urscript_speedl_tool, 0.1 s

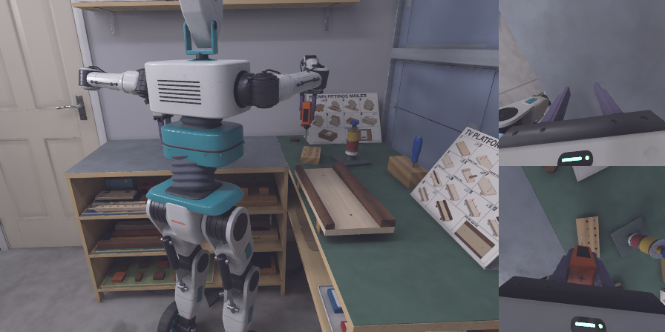R 276 336 1502, -1 100 -2, 88 0 -48, 42. L -425 440 1504, 0 100 0, 19 0 98, 60. Base. Camera 542, -1 36 93, 100 2 0

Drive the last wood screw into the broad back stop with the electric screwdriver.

speedl(in_tool([0.014, -0.007, -0.001, 0.00, 0.00, 0.00]), a=5) # right
rq_move(192) # right
speedl(in_tool([0.000, 0.000, 0.000, 0.00, 0.00, 0.00]), a=5) # left
rq_move(135) # left
set_base([0.000, 0.000, 0.00])
